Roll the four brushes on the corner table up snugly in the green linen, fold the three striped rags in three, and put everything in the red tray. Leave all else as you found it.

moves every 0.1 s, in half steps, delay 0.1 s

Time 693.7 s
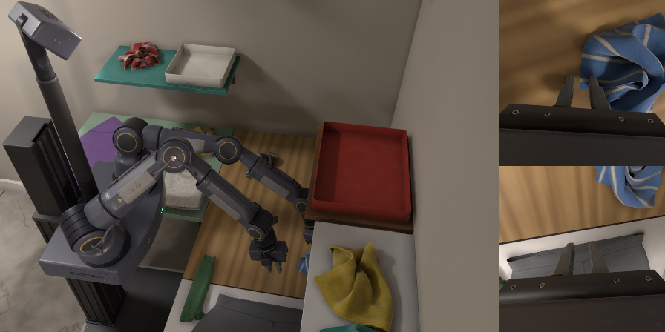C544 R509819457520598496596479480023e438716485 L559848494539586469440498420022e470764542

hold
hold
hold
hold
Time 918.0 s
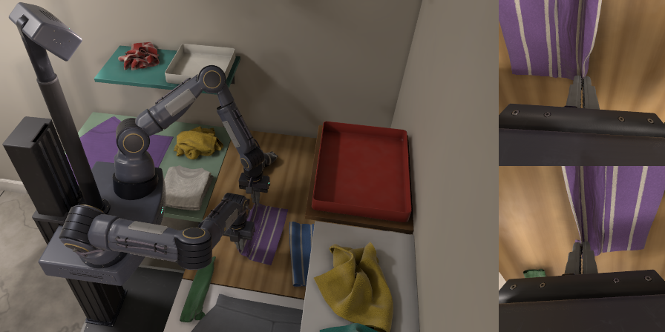C544 R479842497505600499597495475003e453751431 L493842552505600499403505525002e455722586

hold
R504492495499502494500 L505492497499500494500
R509486492497502490500 L512486493497502490500
R514482489497502490500 L518482491498502489500
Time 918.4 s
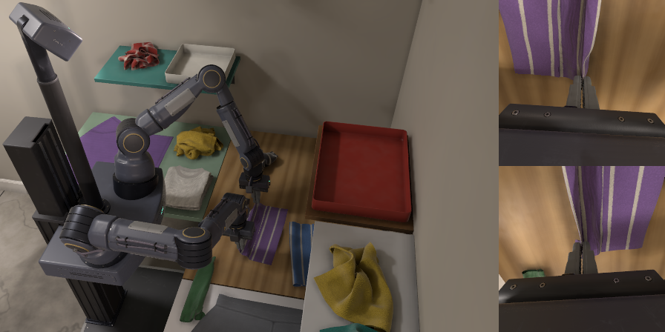C544 R480842497508600498596492474003e453750431 L494841552507600498404508525002e455721586

R517482490497502490500 L521480492498502489500
R517484490497502488500 L523484491497502488500
R519488489497502488500 L523488491497502488500
R522494489495502489500 L524494493497502488500
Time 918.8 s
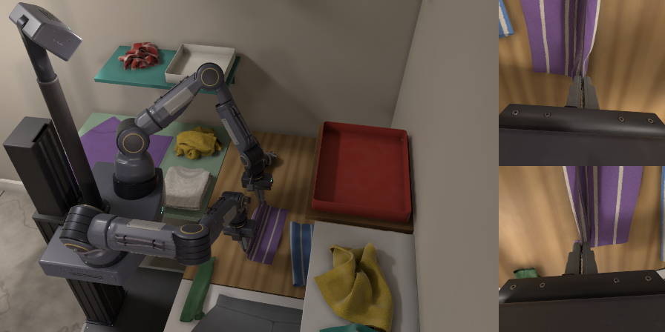C544 R484838495516599496595484473003e452746431 L499838550515599496405516526002e454719586

R524500490495500489500 L525498492497502488500
R527504491495500489500e502506503 L526504493497500488500
R526506489497500488500 L526506493497498488500
R523508491497500488500 L525508492497500488500e510510489
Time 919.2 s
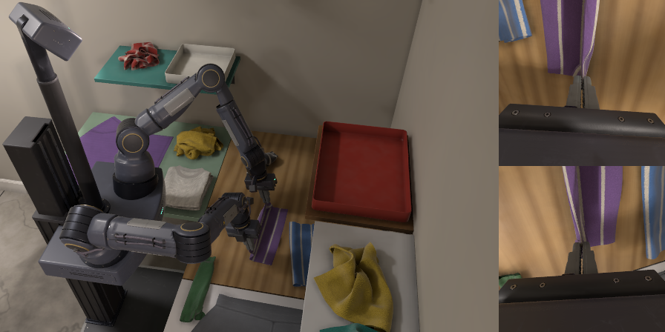C544 R490839493523597494593476473003e452745431 L505839548523597493407524527002e455719584

R518510491495500489500 L521508492497500488500e510510489
R515510493497502490500 L516508495498500489500e509508488
R515510493498500492500 L514510496499500494500e511510487
R510512494499500494500 L511512495500500496500e511512487
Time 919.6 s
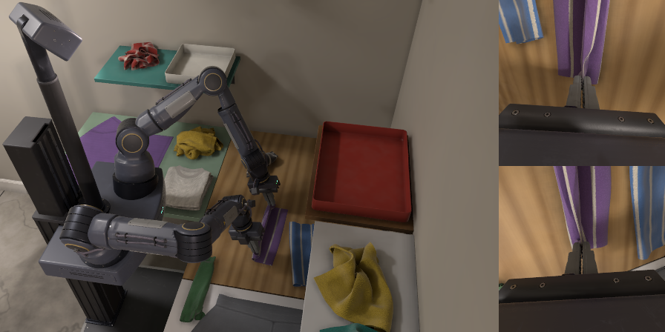C544 R494841492531595491591468474003e453746433 L509841547531595491409532526002e457720582

R509514495 L511514495500500496500e512512486
R507516496498500497500 L510514497499500494500
R507516496497500495500 L508514498499500494500
R504514495499500494500 L506512499500500496500
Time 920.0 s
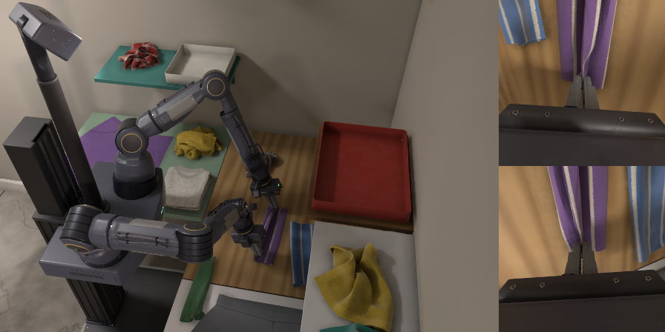C544 R496844491534594490590465474003e453748434 L512844546534594490410535526002e459722578

R504510495500500496500 L506510499500500496500
hold
hold
hold
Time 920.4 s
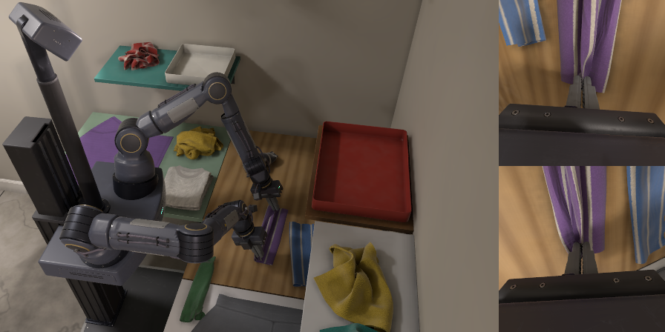C544 R498846491536593490589462475003e454749434 L513846546536593489411537526002e461723575

R499500498500500500510 L502498499500500500510
R502498496500500500515 L503496498500500500515
R504498495 L503496498
R502496496 L502494496
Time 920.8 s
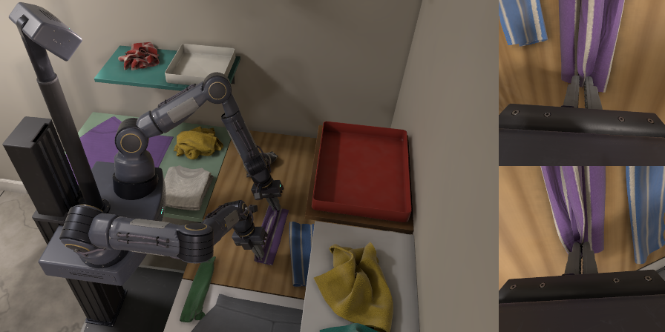C544 R498846490536593490589462475009e454749434 L514846546536593489411537525015e461724576

R500496500
L499498498
R502498499 L501498497
R505498497 L502498496
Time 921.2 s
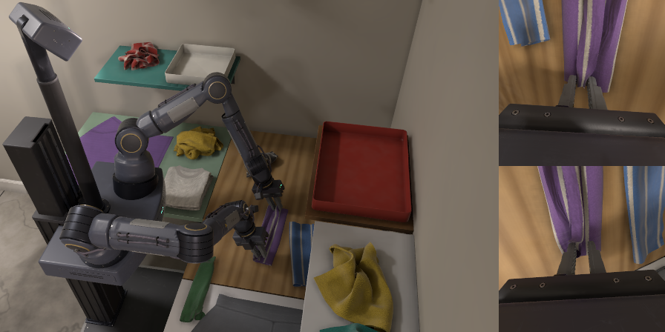C544 R499845490536593490589462475018e454749434 L515845545536593489411537525017e460724576

R510498497 L509498495
R514498496 L514498496
R517498494 L517498494
R519498493 L517496494
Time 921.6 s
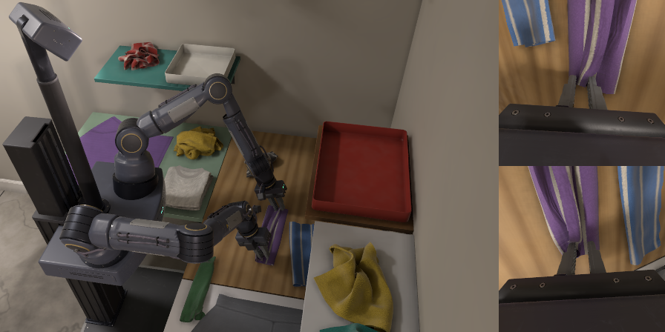C544 R502845490536593490589462475018e454749434 L517845545536593489411537526017e461725577

R518496491 L516496492
R515496493 L515496493
R511496495 L511496495
R508496498 L508496498
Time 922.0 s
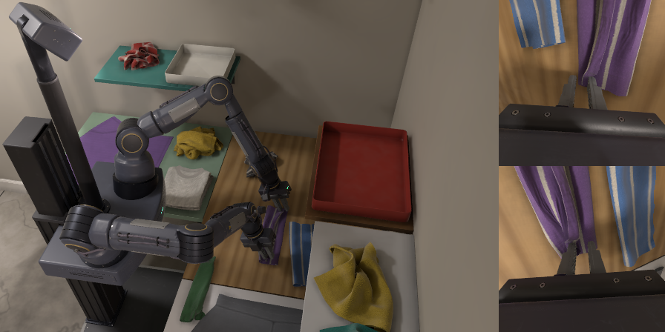C544 R506845488536593490589462475018e454750434 L521845543536593489411537525017e461728579

R502492499 L503492498
R499486498501500502503e500502496 L499486498501500502503
R497478499e499498494 L497478499
R499474498499500503504 L499474498502500503504
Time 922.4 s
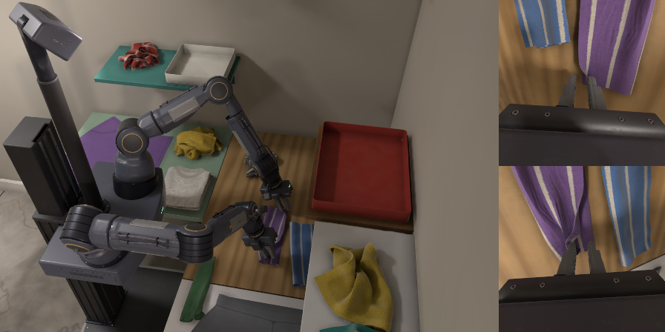C544 R506843488535593490590463475018e454749434 L522843543535593490410536526017e461728579

R497472499500500504500 L496472498
R497470499502500503505 L497470499502500503509
R493470500502500508500 L494468501501500506500
R489468502503500512504 L489468502503500512504
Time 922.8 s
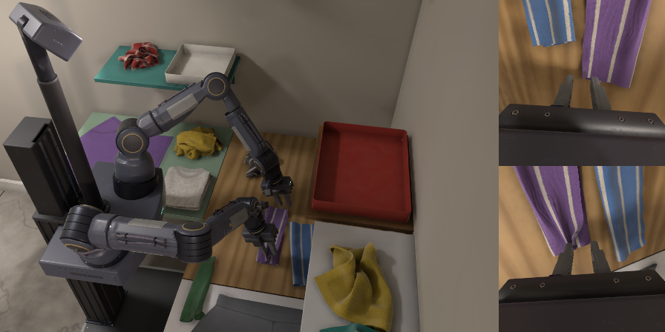C544 R506837488533594491591466474027e453747433 L522837543532594491410534526026e459726581

R483466503503500512500 L481466504504500514500
R477464505505500511505 L477462505504500514505
R471462506506502513500 L471462506506500513500
R472464508504500514504e497496490 L471464506506500513504
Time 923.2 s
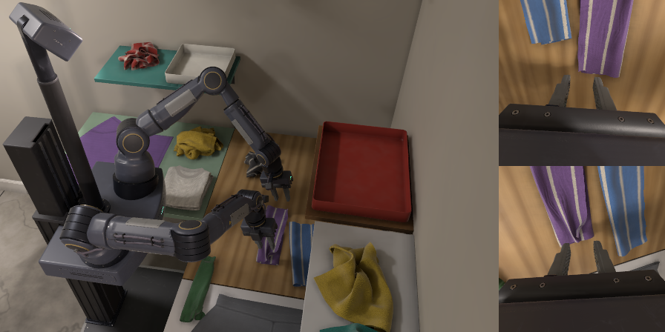C544 R502830489524597494593475474036e452743431 L518830544523597493407524527035e457723584

R474468507504500514500e498498492 L473468505503500512500
R477474505504500514500 L478472506503500512500
R485482502 L486484504
hold
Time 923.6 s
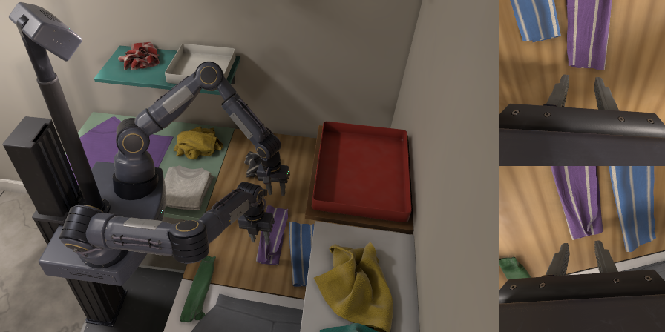C544 R498824491514599496595486473040e451741429 L513824546514599496405515527039e454719585

hold
hold
R499510503501502502497
R501520506501506502496
R502524508501506502500
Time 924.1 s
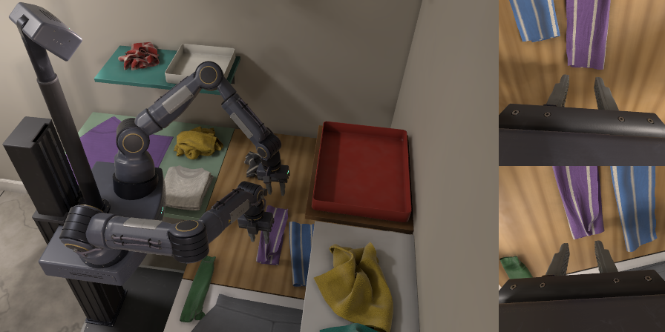C544 R497824491513599496595486472040e451741429 L513824546514599496405515527039e454718585

R504524507501506502500
R502524508501506502496
R502524508501506502500
R502524508501506502496
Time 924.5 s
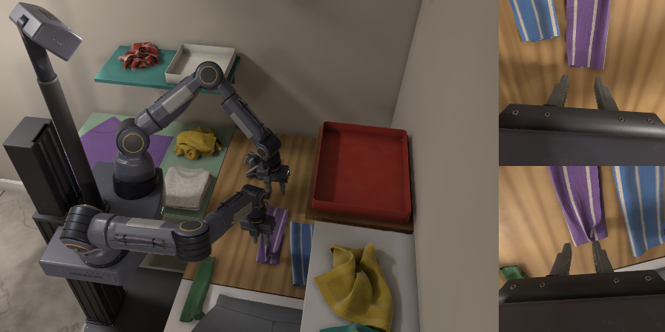C544 R498830493511599496594488468032e453745432 L513824546514599496405515527039e454718585

R502524508501508502500
R502522508501508502496
R502524508501506502500
R504524507501506502496e505526511
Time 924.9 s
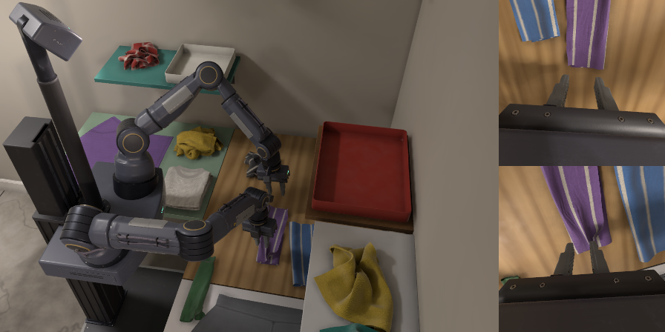C544 R499835495509599496592490463024e454748435 L513824546514599496405515527039e454718585

R501522506e505524511
R499512503500504500500e503514510
R498502501e501510502
Re499502498
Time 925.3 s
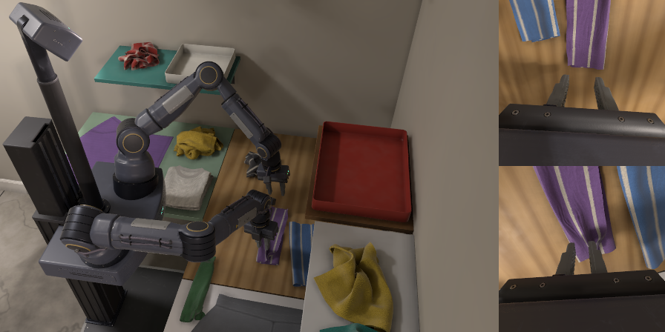C544 R500840496508600496591491460020e455752438 L513824546514599496405515527039e454718585

hold
hold
R497502499500500500496
R497506499
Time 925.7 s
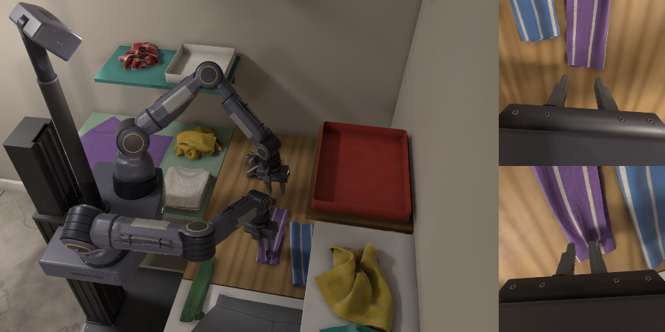C544 R500840496508600496591491459020e455752437 L513824546514599496405515527039e454718585

R496510498500502500500
R495510496500504500496
R495510496
R496510498500502500497
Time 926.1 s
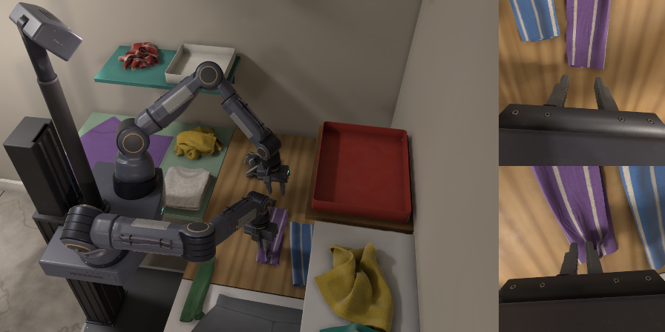C544 R500842496508600496590491458012e455753438 L513824546514599496405515527039e454718585

R496510498
R495508496500502500497
R499506494
R501506495
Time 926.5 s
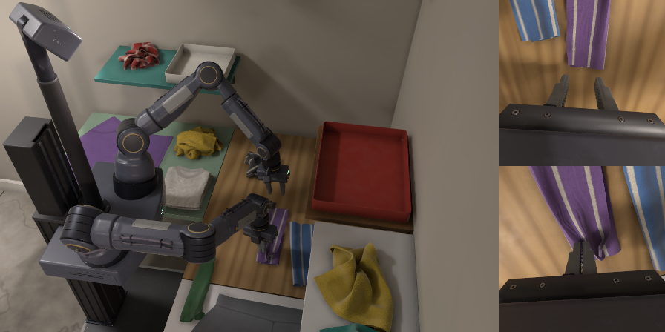C544 R499844495508600496590491457001e455754438 L513824546514599496405515527039e454718585

R504506495
R509504495
R510502494
R508500493
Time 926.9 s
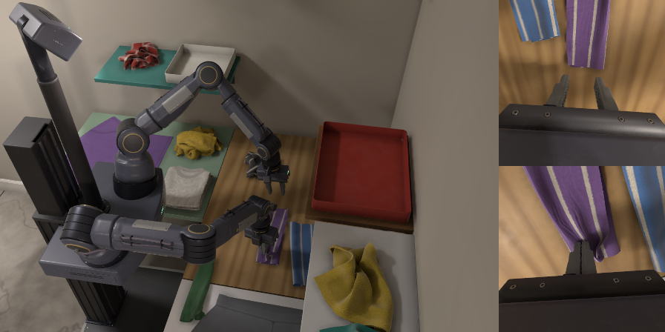C544 R501846494508600496590491457001e455756438 L513824546514599496405515527039e454718585

R508500493
R509500492
R509500492
R509498492
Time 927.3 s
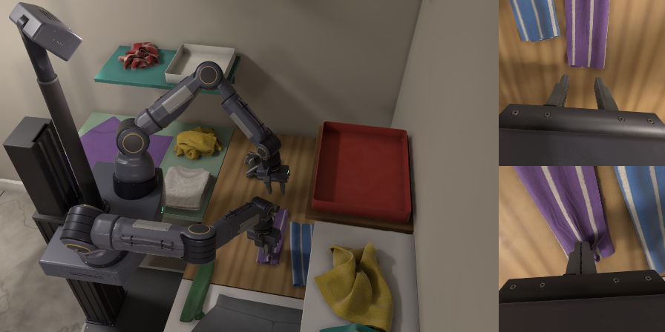C544 R503846493508600496590491457001e455756438 L513824546514599496405515527039e454718585

R509498492
R508498493
R509498492
R509498492
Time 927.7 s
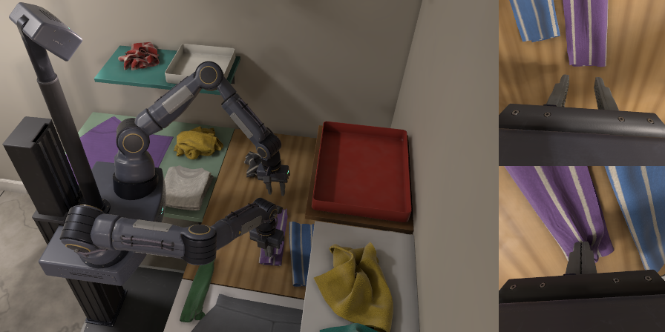C544 R505846492508600496590491457001e455757438 L513824546514599496405515527039e454718585

R509500492
R511500491
R511498491
R509498492
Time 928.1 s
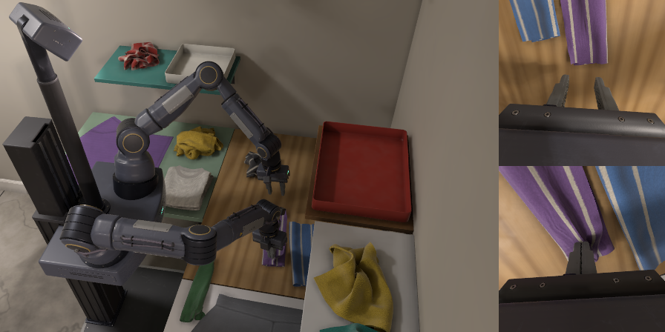C544 R508846490508600496590491457001e455757438 L513824546514599496405515527039e454718585

R509498492
R510498489e499512498
R510498489
R513498487
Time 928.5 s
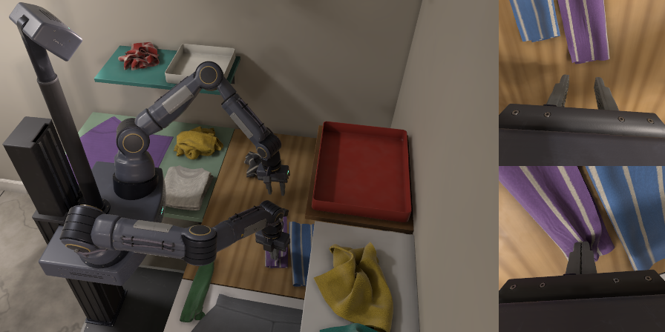C544 R510846489508600496590491457001e455758438 L513824546514599496405515527039e454718585

R514496489
R514496489
R513496490
R511494491
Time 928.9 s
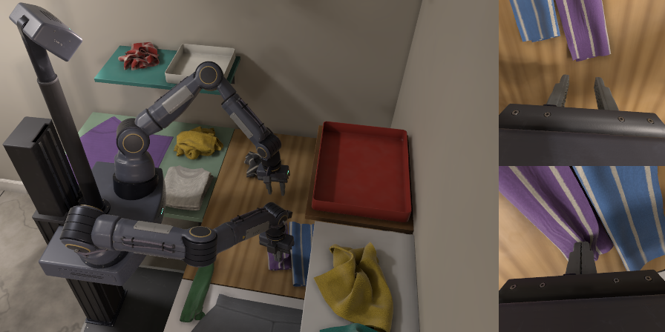C544 R514846486508600496590491457001e455759439 L513824546514599496405515527039e454718585

R508494493
R505492492
R500486496
R496478500
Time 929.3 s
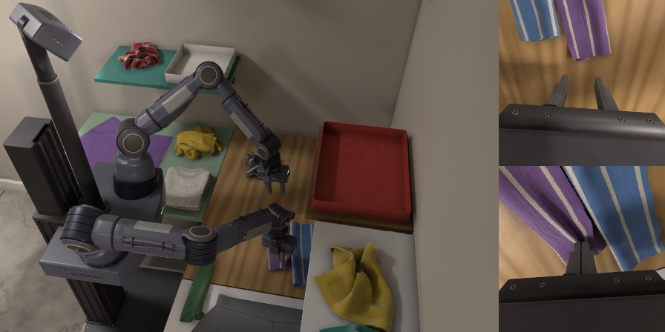C544 R516845485508600496590491457001e455759439 L513824546514599496405515527039e454718585

R492472502
R492466502
R489466502
R489470502
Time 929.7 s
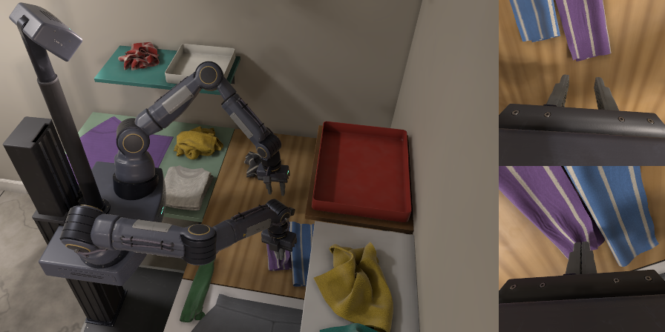C544 R515840485508600496590491457001e455756438 L513824546514599496405515527039e454718585

R491482501
hold
hold
hold
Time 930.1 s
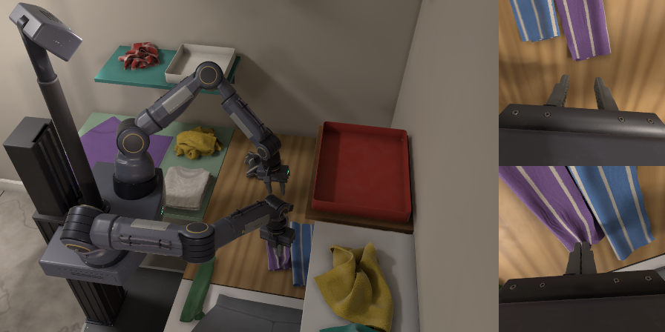C544 R514835485508600496590491457001e454752437 L513824546514599496405515527039e454718585

R499504498501488502508
R499510498502478503514e503522501
R500512496502472503500
R500512496500472504520
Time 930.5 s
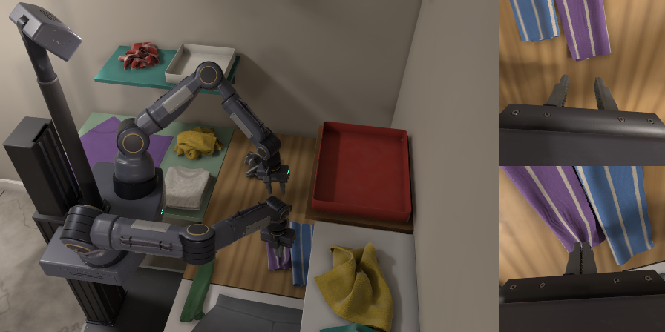C544 R514837485506600497594493466009e454754437 L513824546514599496405515527039e454718585

R499512498500472504500
R499512498500472504507
R498512497502472503500
R498512497502472503508
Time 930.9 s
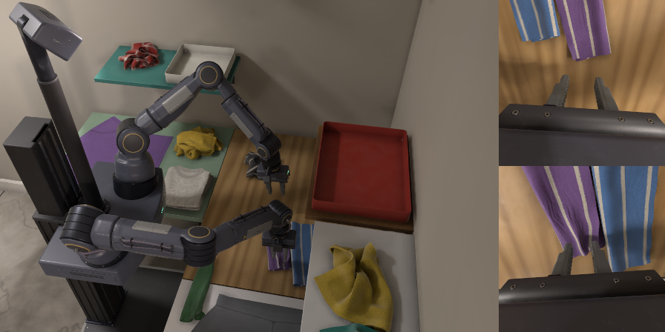C544 R514840485503600499599497487028e455757437 L513824546514599496405515527039e454718585

R498510497500472504500
R499510498500474504500
R499510498501484502500
R497512499500494500500
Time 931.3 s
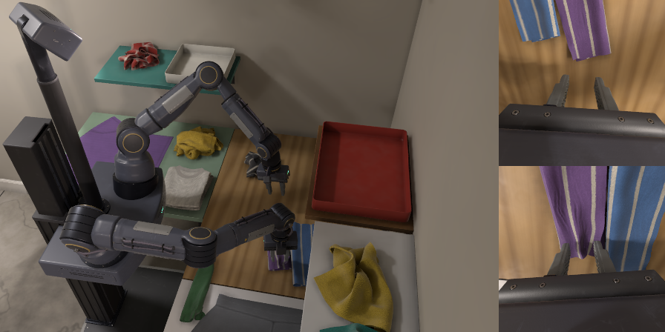C544 R514843485500600500600500506036e455760438 L513824546514599496405515527039e454718585

R499512498
R499510498
R497510499
R497512499
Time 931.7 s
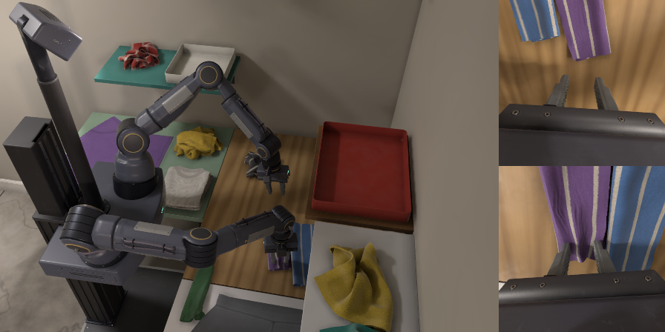C544 R514845484500600500600500507036e455762439 L513824546514599496405515527039e454718585

R497512499e499518503
R497510499
hold
hold
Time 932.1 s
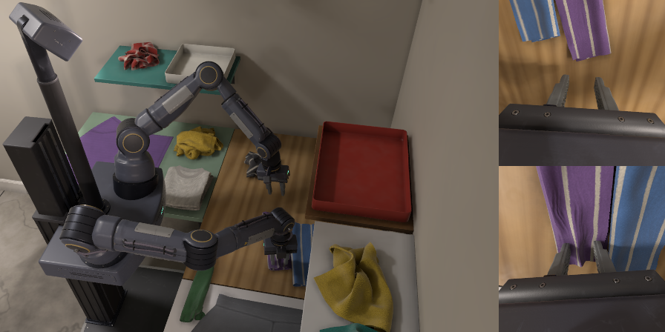C544 R514848485500600500600500507036e455764439 L513824546514599496405515527039e454718585

R495502499500502500500
R490502499500504500500
R487500498500504500500
R487500498500504500500
R489500497500506500500
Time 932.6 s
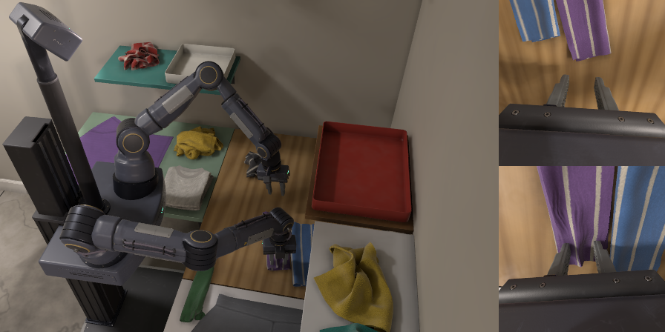C544 R513848485500600500600500505036e455764438 L513824546514599496405515527039e454718585

R487502498500506500500
R487502498502504499500
R488500500502504499500
R487500498500504500500
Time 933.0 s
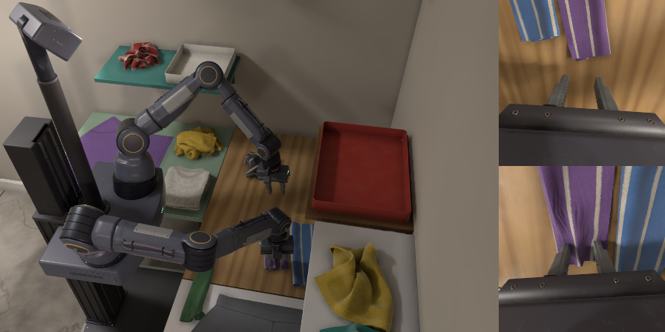C544 R511848484500600500600500501036e454763436 L513824546514599496405515527039e454718585

R487500498500504500500
R487500498500506500500
R490500499
R493502500
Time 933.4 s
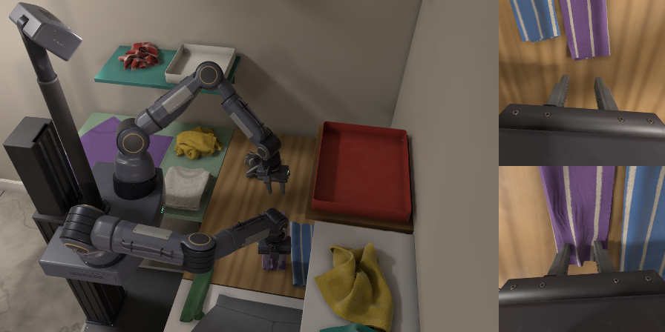C544 R509848484500600500600500498036e454762435 L513824546514599496405515527039e454718585

hold
hold
R497500499500502500503
R499500498500502500505
hold
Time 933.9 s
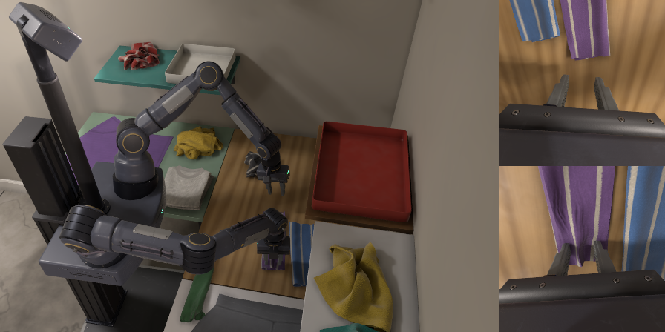C544 R508848484500600500600500497036e454762435 L513824546514599496405515527039e454718585

R500500500500498500503
R502500499
hold
R502500499
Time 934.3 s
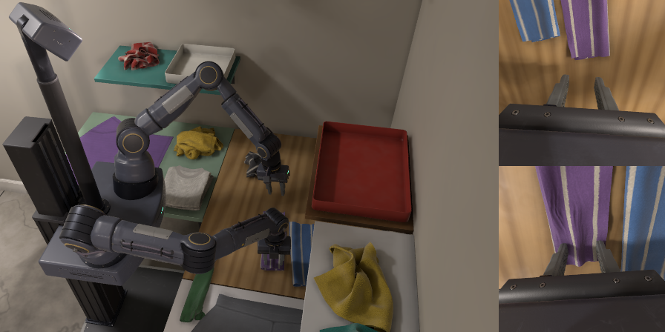C544 R509848484500600500600500497044e454762435 L513824546514599496405515527039e454718585

R503500501501500497505
R503500501
R502500499
R502500499
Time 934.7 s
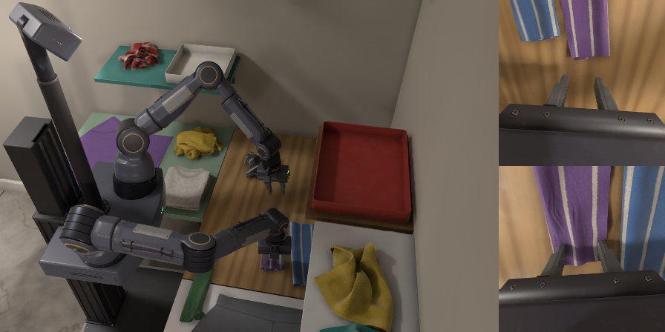C544 R510848484500600500600500497049e454762435 L513824546514599496405515527039e454718585

R502500499500500500505
R502500499
R502500499
R503500501
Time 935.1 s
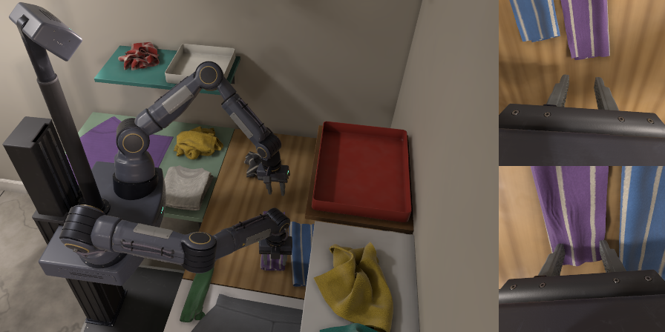C544 R510848484499600500600501497054e454762436 L513824546514599496405515527039e454718585

R503500501
R502500499
R501498497499500498503
R499492498
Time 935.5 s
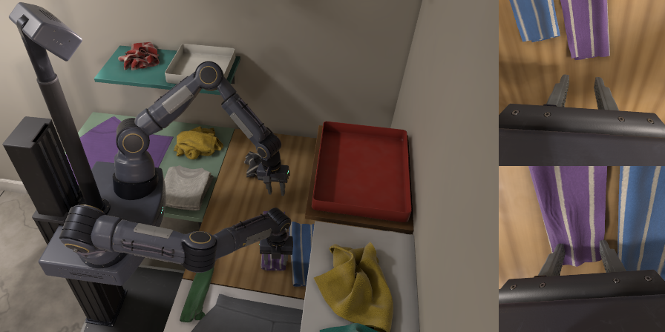C544 R511848484499600500600501497055e454762436 L513824546514599496405515527039e454718585

R500484500
R500478500
R499476498
R497478499
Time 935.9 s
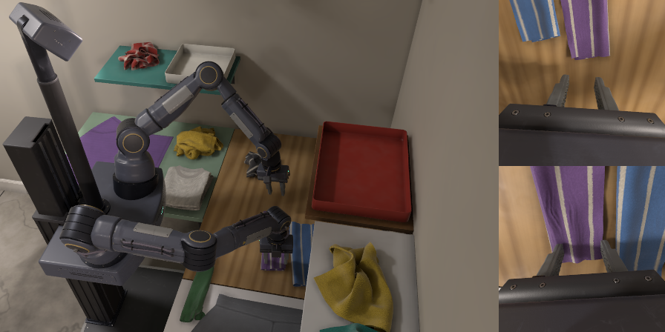C544 R511845484500600500600500497058e454761436 L513824546514599496405515527039e454718585

R497478499
R497478499
R497478499e500496496
R497486499
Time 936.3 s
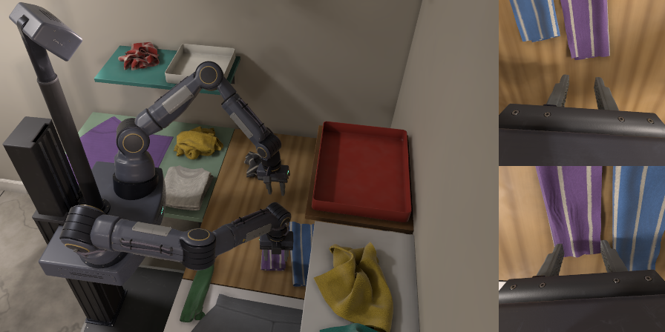C544 R511841484500600500600500497058e454758435 L513824546514599496405515527039e454718585

hold
hold
hold
R494492501504502500497 L495494510500486504500
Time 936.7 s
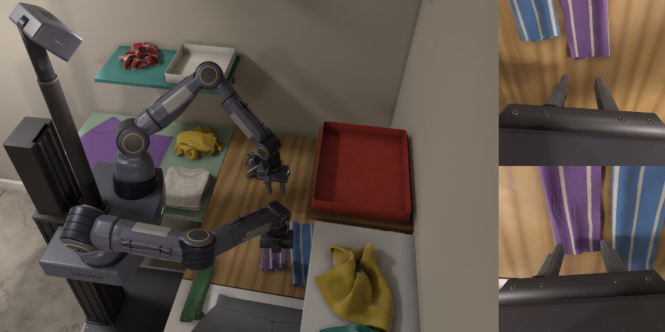C544 R511839484500600500600500497058e454757435 L513824546514599496405515527039e454718585

R491484505506504499500 L490488522500470507500
R490478506508504498500 L487484529499466505500
R488476507509504499496 L485484533499466505500
R487474506509504499496 L483484538500464507500
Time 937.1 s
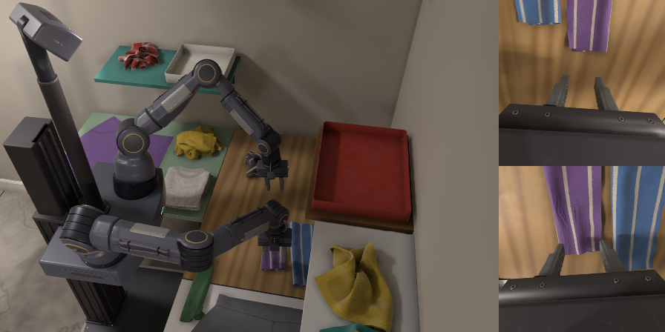C544 R509836486501600504600499494053e454756432 L511821551511599498401511508039e452717586

R486472508507504500496 L485482537500466507500
R485472509507504500496 L484480540501466506500
R485472509509504499496 L483482541500466504500
R485474509509504499496 L483484541499466505500
